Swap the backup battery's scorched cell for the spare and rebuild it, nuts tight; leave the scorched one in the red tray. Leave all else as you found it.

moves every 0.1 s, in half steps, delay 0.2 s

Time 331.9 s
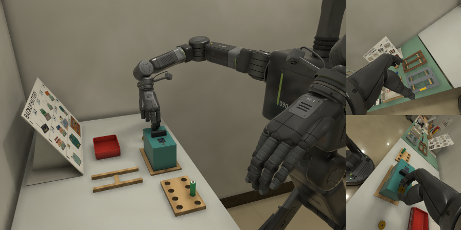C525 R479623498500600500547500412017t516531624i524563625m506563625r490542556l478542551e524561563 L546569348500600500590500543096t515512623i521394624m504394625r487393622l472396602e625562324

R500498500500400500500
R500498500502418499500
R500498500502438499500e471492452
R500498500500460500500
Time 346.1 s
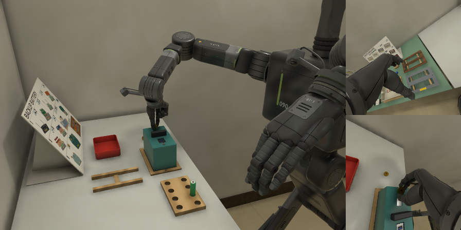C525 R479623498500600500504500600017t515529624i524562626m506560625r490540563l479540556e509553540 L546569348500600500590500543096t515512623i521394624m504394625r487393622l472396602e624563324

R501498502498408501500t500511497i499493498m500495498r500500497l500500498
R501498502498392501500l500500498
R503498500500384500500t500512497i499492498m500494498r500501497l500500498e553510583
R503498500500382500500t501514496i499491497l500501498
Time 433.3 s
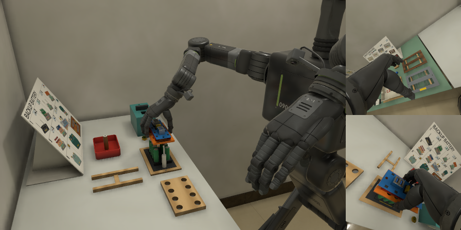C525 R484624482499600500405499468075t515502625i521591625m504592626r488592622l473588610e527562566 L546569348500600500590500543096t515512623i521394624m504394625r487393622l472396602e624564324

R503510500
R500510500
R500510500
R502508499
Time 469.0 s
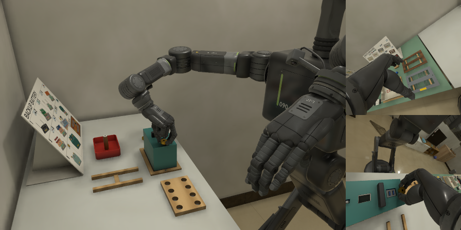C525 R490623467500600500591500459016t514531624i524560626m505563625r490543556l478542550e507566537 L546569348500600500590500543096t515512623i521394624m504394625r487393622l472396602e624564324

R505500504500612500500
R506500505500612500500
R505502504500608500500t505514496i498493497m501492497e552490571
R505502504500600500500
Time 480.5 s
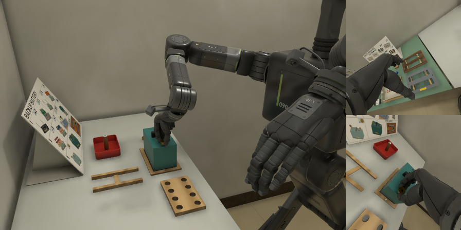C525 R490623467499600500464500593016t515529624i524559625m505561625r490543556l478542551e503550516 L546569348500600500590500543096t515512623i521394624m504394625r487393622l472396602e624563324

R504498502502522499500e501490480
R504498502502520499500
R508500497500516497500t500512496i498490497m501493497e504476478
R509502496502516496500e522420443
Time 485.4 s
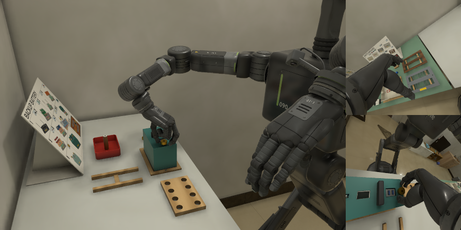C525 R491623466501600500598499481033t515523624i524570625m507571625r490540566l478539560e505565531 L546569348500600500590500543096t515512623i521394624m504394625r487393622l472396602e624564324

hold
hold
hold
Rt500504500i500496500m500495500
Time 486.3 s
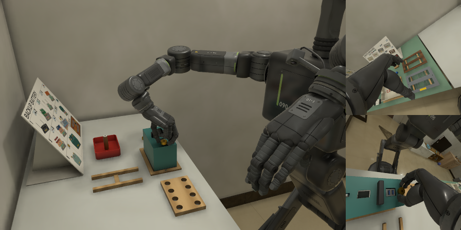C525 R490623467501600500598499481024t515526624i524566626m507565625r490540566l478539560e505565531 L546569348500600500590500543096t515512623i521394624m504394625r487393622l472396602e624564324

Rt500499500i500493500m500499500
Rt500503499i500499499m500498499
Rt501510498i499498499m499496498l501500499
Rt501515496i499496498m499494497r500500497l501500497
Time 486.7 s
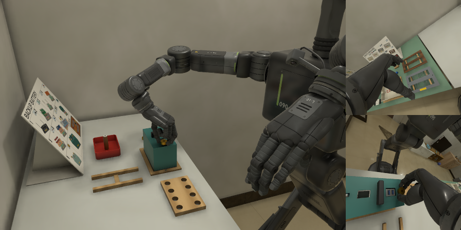C525 R491623467501600500598499481020t515526625i524561626m507562626r490540566l478539560e505565531 L546569348500600500590500543096t515512623i521394624m504394625r487393622l472396602e624564324

R501498502500510500500i499495498
R503498500501526502500i499494498m500494498r500500497l501500497
R503498500500548503500r500500497l501501497e514492537
R503498500498570501500
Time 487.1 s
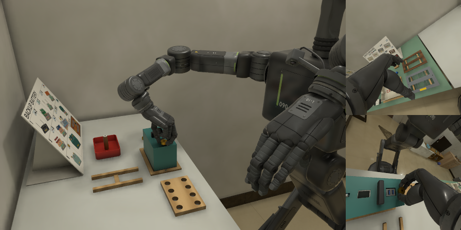C525 R490623467501600501597500476017t515529624i524561625m506561625r490540563l479539557e505565533 L546569348500600500590500543096t515512623i521394624m504394625r487393622l472396602e624564324

R501496502498590501500r500500497l500500498
R501498502500604500500r500501497l500500498
R501498502500610500500t502514496i499493498m500493497l500500498e550492585
R501498502498608501500t503516496i499492498m500492497r500501498l500501498
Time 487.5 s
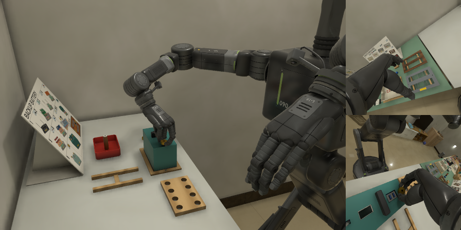C525 R490623466500600501572501430017t514529624i524561625m506561626r490540560l479539554e512564547 L546569348500600500590500543096t515512623i521394624m504394625r487393622l472396602e625563324

R501498502498600501500m499491496r499501498
R502498503498588501500i498492497l500501499
R504498502500582500500r500501499l500501499
R503498500501578502500
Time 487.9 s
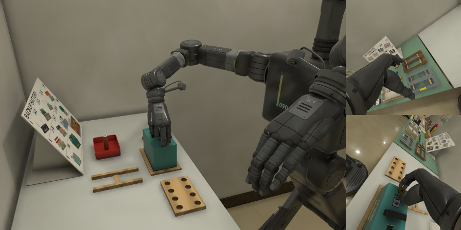C525 R490623466500600501506501400016t515530624i524561626m506561626r490542557l479540552e520563559 L546569348500600500590500543096t515512623i521394624m504394625r487393622l472396602e624564324

R503498500501576502500
R503498500501574502500
R501498502501578502500
R501498502501584502500
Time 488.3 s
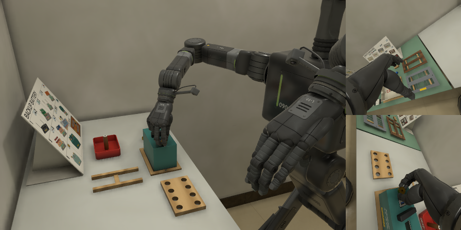C525 R490623466500600500454501411016t515530624i524561625m505561625r490542556l478541551e523562562 L546569348500600500590500543096t515512623i521394624m504394625r487393622l472396602e624564324

R501498502501590502500
R501498502501598502500e451492437
R501498502501608502500
R501498502501616502500
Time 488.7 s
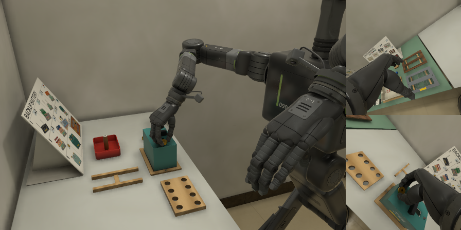C525 R490623466501600500412501453016t515531624i524562625m505561625r490542556l478541551e517562555 L546569348500600500590500543096t515512623i521394624m504394625r487393622l472396602e624564324

R501498502503618500500e441504388
R501498502503618500500t500515495i498490497r499501499l500501500e450496383
R503498500504620499500e461468385 Le500498500
R504498502504618499500e475446391
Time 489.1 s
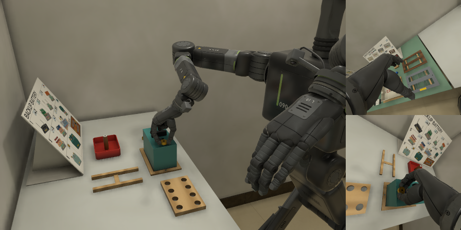C525 R490623466501600499405501531016t516531624i524562625m505561625r490542556l478541551e506562534 L546569348500600500590500543096t515512623i521394624m504394625r487393622l472396602e624563324

R504498502504616499500e488428406
R504496502503598500500e497438426
R504496502503564500500e501460453
R504496502502534499500e502476472
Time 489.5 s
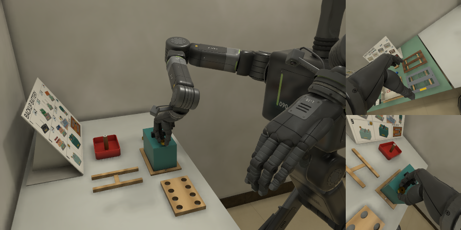C525 R490623466500600499458500591016t515531624i524562625m505561625r490543556l478542551e503550516 L546569348500600500590500543096t515512623i521394624m504394625r487393622l472396602e624564324

R504496502502522499500e502482479
R506498501502520499500e506468474
R506500498500520497500e523418445
R504498502500522500500e535398432
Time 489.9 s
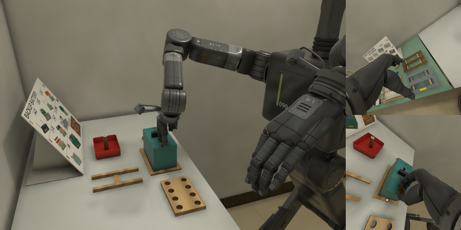C525 R490623466500600500483500599016t515530624i524562625m505561625r490543556l478542551e503545511 L546569348500600500590500543096t515512623i521394624m504394625r487393622l472396602e624563324

R502496503500524500500e533422438
R504496502500530500500e528448446
R500496500499532498500e521466453
R498496501499522498500t499515496m501492497
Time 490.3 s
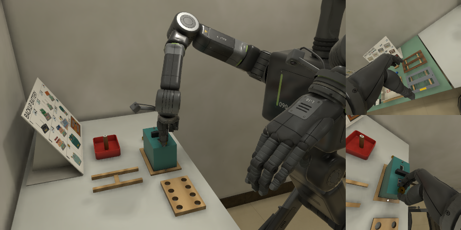C525 R490623466500600500500500600016t516530624i524562625m505561625r490543556l478542551e510529499 L546569348500600500590500543096t515512623i521394624m504394625r487393622l472396602e624563324

hold
hold
Rt499511497i499493498m500494498
hold
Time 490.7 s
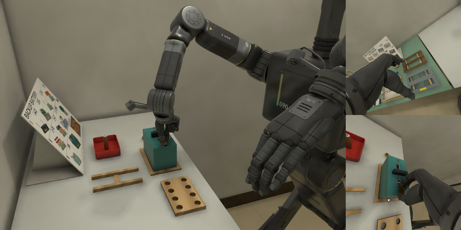C525 R490623466500600500513500599017t515530624i523561625m507561625r490543556l478542551e511527496 L546569348500600500590500543096t515512623i521394624m504394625r487393622l472396602e624563324

Rt500505499i499496499m500497499
R501498502500498500500t501500500i499500500m500499500
R501498502501494502500t500499500i500501500m500501500
R504498502501486502500t500499500i500501500
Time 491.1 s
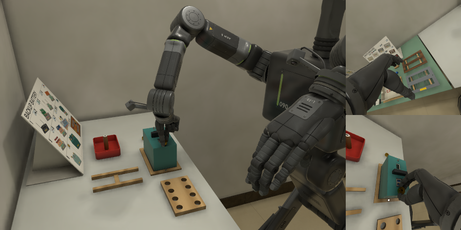C525 R490623466501600500513500599018t515529625i524562626m507562626r490543556l478542551e511527496 L546569348500600500590500543096t515512623i521394624m504394625r487393622l472396602e624563324

R504498502500472500500t500498500i500502500m500502500e496504515
R502496503500450500500t500497500i500502500m500503500e488516538
R502498503500426500500t500494500i500507499m500509499r500499504l501498502e480530563
R502498503500406500500t500496500l500499503e477546582
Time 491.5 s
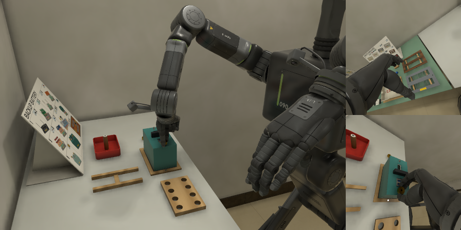C525 R490623466500600501498499600022t515527625i524565626m507564626r490543556l478542551e510528499 L546569348500600500590500543096t515512623i521394624m504394625r487393622l472396602e624563324

R502498503499392498500i500504500m500504500r500498507l501498505e478562601
R500498503498386501500r500500504l500499503e488556606
R500498503498388501500m500499500r500501503e502546608
R503498500498388501500r500500502l500500502e514548615
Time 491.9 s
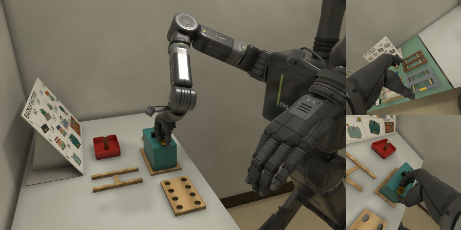C525 R490623466501600501435500576033t515523625i524571625m507571626r490541562l478540555e506538518 L546569348500600500590500543096t515512623i521394624m504394625r487393622l472396602e624563324

R503500500500386500500r500500502
R501498502498386501500t500501500e543550631
R501500504500386500500r500499501l501500502
R501500504500390500500
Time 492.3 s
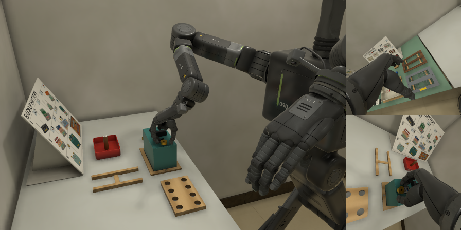C525 R490623466500600501400500506033t515523625i524570626m507571625r490542564l478540557e511547541 L546569348500600500590500543096t515512623i521394624m504394625r487393622l472396602e624563324

R501498502497398500500r500499501
R501498502497412500500l500499501
R500498500499422498500e525500529
R499500498499430498500
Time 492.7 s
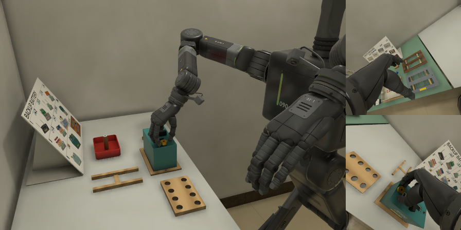C525 R491623467500600501423501437032t515523625i524570626m507571625r490541566l479540559e521553559 L546569348500600500590500543096t515512623i521394624m504394625r487393622l472396602e624563324

R499498498499430498500
R498498501499432498500e498518501
R498498501498432501500e493536500
R500500500498426501500e484546491 Le497502500
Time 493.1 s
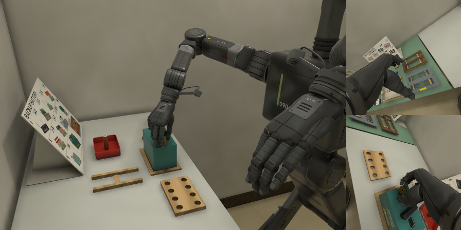C525 R491623467500600501463501407032t515523625i524570626m507571625r490540566l478539560e522553560 L546569348500600500590500543096t515512623i521394624m504394625r487393622l472396602e624564324

R500498500500418500500e474544477
R502500499499410498500
R502496499499398498500
R502498499500390500500
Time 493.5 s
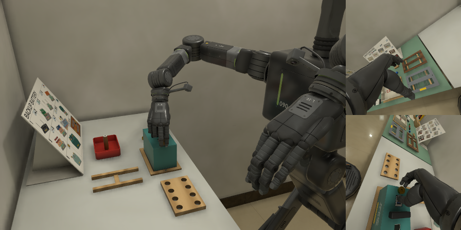C525 R490623467500600501516501401032t515523625i524570626m507571625r490540566l478539560e518562556 L546569348500600500590500543096t515512623i521394624m504394625r487393622l472396602e624564324

R502500499500384500500
R502500499500388500500
R502500499502404499500e463500416
R501500502503426500500
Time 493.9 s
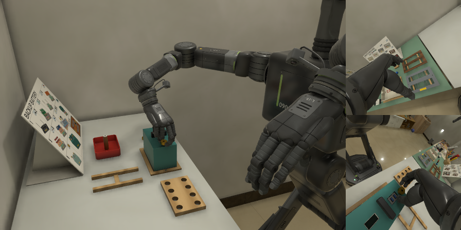C525 R490623467500600499580500441032t515523625i524570626m507571625r490540566l478539560e508565540 L546569348500600500590500543096t515512623i521394624m504394625r487393622l472396602e623564324

R501500502501458502500
R502504503501484502500
hold
hold
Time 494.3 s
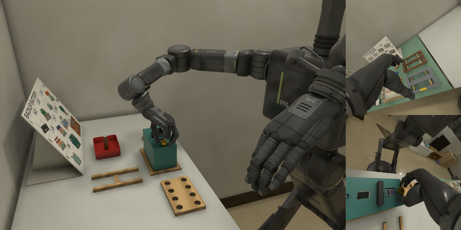C525 R490623466500600500598500480032t515523625i524570626m507571625r490540566l478539560e505565531 L546569348500600500590500543096t515512623i521394624m504394625r487393622l472396602e625563324

hold
hold
Rt500504500i500496500m500496500
Rt500506500i500494500m500495500
Rt500506500i500494500m500495500
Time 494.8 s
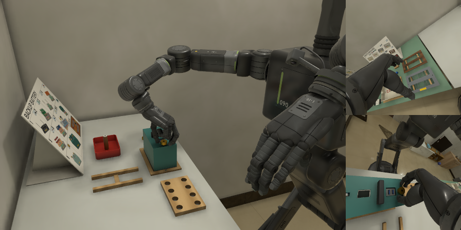C525 R490623466500600500598500481032t515524625i524570626m507570625r490540566l478539560e505564531 L546569348500600500590500543096t515512623i521394624m504394625r487393622l472396602e625563324

Rt500505500i500494500m500494500
Rt500500499i500494500m500495500
Ri500494500m500494500
Rt500504499i500498499m499499499
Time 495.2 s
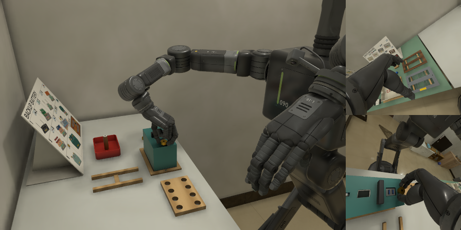C525 R490623466500600500598500481020t515528625i524563626m507563626r490540566l478539560e505564531 L546569348500600500590500543096t515512623i521394624m504394625r487393622l472396602e625563324

R501498502t501512498i499496498m499497498r500500499l501501499
Rt502518496i499494497m499495497r500500497l501500497
Rt502519495i498492497m500493497l501500497
R503498500500504500500t502517495r500500497l501500497
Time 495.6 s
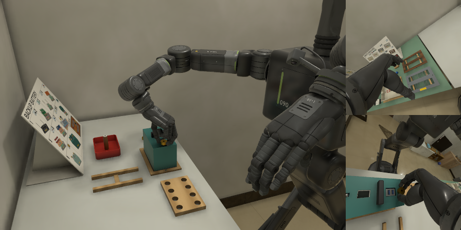C525 R490623466500600500598500481018t515529624i524562626m506562625r490540565l479539559e505564531 L546569348500600500590500543096t515512623i521394624m504394625r487393622l472396602e625563324

R504496502500518500500i498491497r500500497l501501497
R504498502500538500500
R504498502500562500500r500500497l500500498
R502498503500582500500t503517495l500500498e529496565
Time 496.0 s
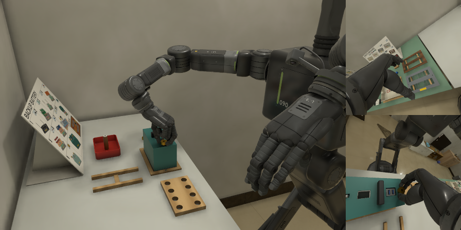C525 R490623466500600500596500473017t514530624i524562625m506562625r490540561l479540555e506565534 L546569348500600500590500543096t515512623i521394624m504394625r487393622l472396602e625563324

R502498503500600500500r500501497l500500498
R502498503498610501500
R502498503498612501500r500501498l500501498
R502498503498606501500e548486569
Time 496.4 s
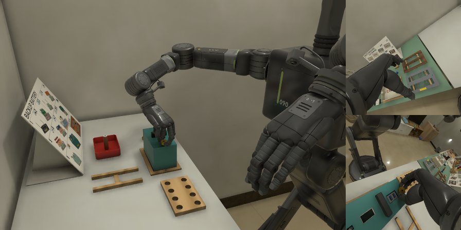C525 R490623466500600501564501423017t513530624i524561625m506562625r490541558l479540553e513564549 L546569348500600500590500543096t515512623i521394624m504394625r487393622l472396602e625563324

R502498503498596501500
R502498503498586501500t505516495r500501499l500501499
R502498503500580500500
R504498502500576500500
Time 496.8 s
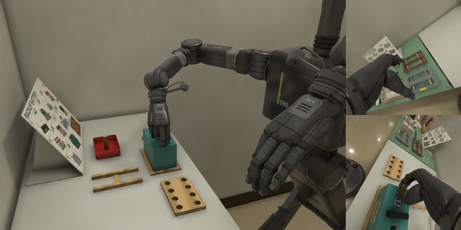C525 R490623467500600501498501400016t513531624i524562625m506562625r490541557l478541551e521562560 L546569348500600500590500543096t515512623i521394624m504394625r487393622l472396602e624563324

R504498502501576502500
R504498502501576502500
R504498502501580502500
R504498502500588500500
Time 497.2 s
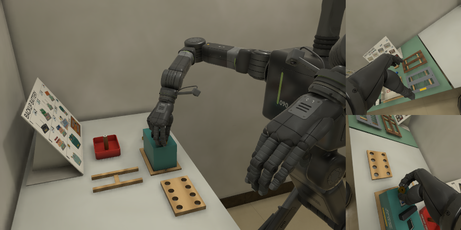C525 R490623467500600501446501416016t514531624i524563626m506563625r490542556l478542550e523562562 L546569348500600500590500543096t515512623i521394624m504394625r487393622l472396602e624563324

R503498500500596503500
R503500500501604502500
R503498500501612502500e436498401
R503498500501618502500t502514496i498488497m499491497r499501500
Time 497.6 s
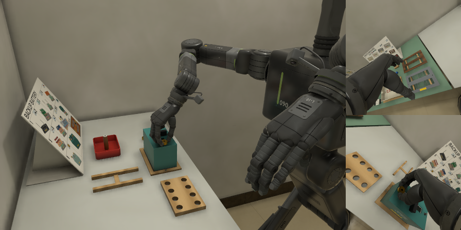C525 R491623467500600500407500463016t515531624i524563626m506563625r490542556l478542550e515563552 L546569348500600500590500543096t515512623i521394624m504394625r487393622l472396602e624563324

R503498500503618500500e446498384
R504498499503618500500e456478384
R503498500503618500500e469448390 Le500500500
R504498502503618500500e482432401
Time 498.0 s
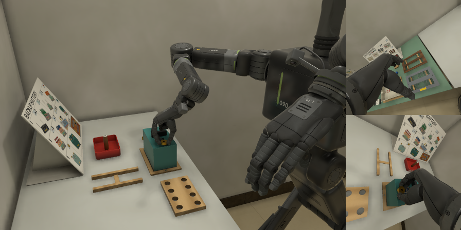C525 R490623466500600499410501543016t516531624i524563626m506562625r490543556l478542550e505562531 L546569348500600500590500543096t515512623i521394624m504394625r487393622l472396602e624563324

R504498502502612499500e493430410
R503498500502584499500e499448440
R504498499502552499500m500494497e505452458
R507500500500534497500e517418444
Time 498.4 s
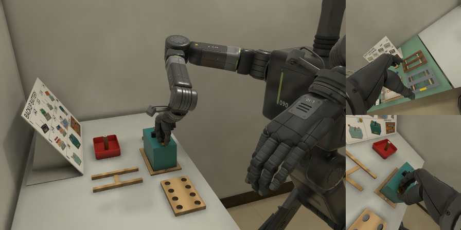C525 R490623466500600500467500594016t516531624i524563626m506561625r490543556l478542550e503549514 L546569348500600500590500543096t515512623i521394624m504394625r487393622l472396602e625563324

R506498501500532500500e535384422
R503496500500534500500e540396418
R501496502500536500500t500515496i497488496e536430429
R497496502499534498500e521466453
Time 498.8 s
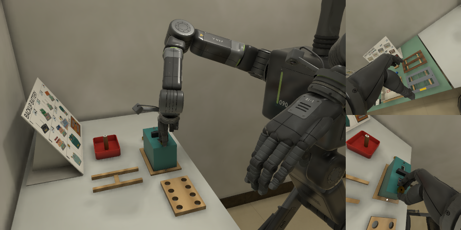C525 R491623466499600501494499600016t516531624i525563626m506560625r490543556l478542550e508530500 L546569348500600500590500543096t515512623i521394624m504394625r487393622l472396602e624563324

R496496501499522498500
R498496501
R501496502499500498500
hold
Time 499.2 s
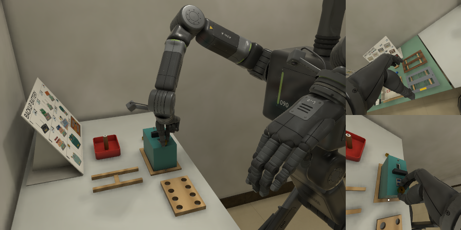C525 R490623466500600500513499599016t514531624i524562626m506561625r490543556l478542550e511526495 L546569348500600500590500543096t515512623i521394624m504394625r487393622l472396602e625563324

hold
hold
R501496502500498500500t501511497i499491497m501496498
R501496502500496500500t500504499i500497499m500498499
R504498502501490502500t500499500i500501500m500501500
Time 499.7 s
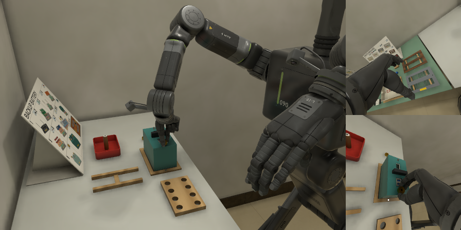C525 R490623466501600500513500599016t514531625i524562626m506561625r490543556l478542550e511526495 L546569348500600500590500543096t515512623i521394624m504394625r487393622l472396602e625563324

R504498502500482503500t500499500i499501500e499500508
R505498504500462500500t500498500i499502500m500502500e491510528
R503498505500440500500t500498500i499502500m500502500e483524549
R502498503500416500500t500495500i500505499m500506500r500499501l500499501e479538571
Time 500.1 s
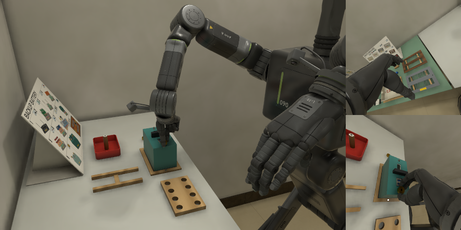C525 R490623466500600500503500600020t514529625i524565626m506563625r490543556l478542550e510527497 L546569348500600500590500543096t515512623i521394624m504394625r487393622l472396602e625563324

R502498503500398500500t500494500i500506499m500506500r500498504l501497503e477554589
R501498504500390500500i500504499m500505500r500499504l500499504e483558602
R500498503498386501500t501498500r500499507l501499503e493558609
R500500503497386500500l501500505e508552616
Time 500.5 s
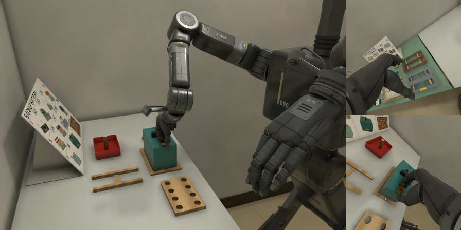C525 R491623466501600501444499583031t514524625i523570625m506569625r490541559l478540553e506536514 L546569348500600500590500543096t515512623i521394624m504394625r487393622l472396602e624563324

R501498502498386501500r500499505e522542619
R501500502498384501500i500499500r500500502l500500504e536548628
R501498502500386500500r500500501l500500502
R501500504500390500500
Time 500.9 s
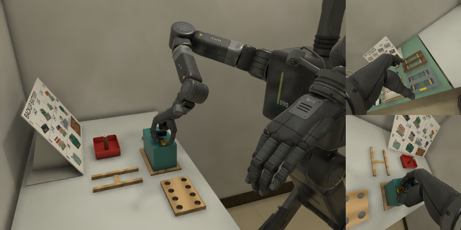C525 R491623466500600501401500516033t515523625i523571625m506570625r490540565l479539558e510546538 L546569348500600500590500543096t515512623i521394624m504394625r487393622l472396602e625563324

R501498502497394500500m501500500
R501500502497406500500
R500500500499418498500e531502541
R500500500499426498500
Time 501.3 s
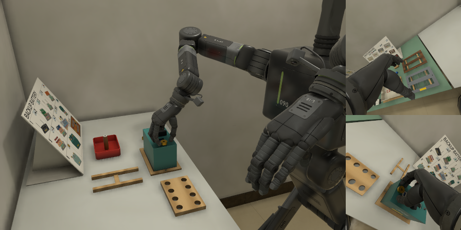C525 R491623467500600501418500443033t515523625i523570625m506570625r490540566l479539559e520551557 L546569348500600500590500543096t515512623i521394624m504394625r487393622l472396602e625563324

R499498498499430498500
R497498500499434498500e503516508
R497498500497434500500e497532502
R500500503499432498500e491540497
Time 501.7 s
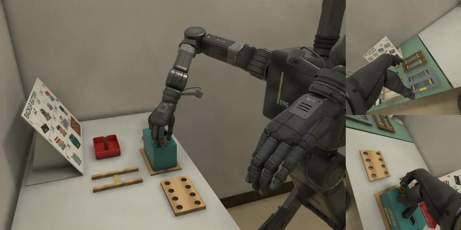C525 R491623467500600501457501410033t515523625i523570625m507570625r490540566l479539559e522552560 L546569348500600500590500543096t515512623i521394624m504394625r487393622l472396602e624563324

R501498502500422500500e481544487
R502498499500416500500
R502500499499406498500
R502498499499396498500
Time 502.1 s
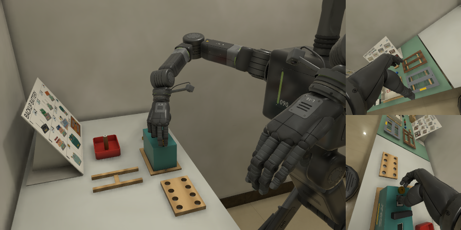C525 R491623467500600501507501400033t515523625i523570625m507570625r490540566l479539559e519560557 L546569348500600500590500543096t515512623i521394624m504394625r487393622l472396602e625563324

R502498499498386501500
R502500499498384501500
R502500499500394500500e456500409
R502500499502412499500 Le496502501
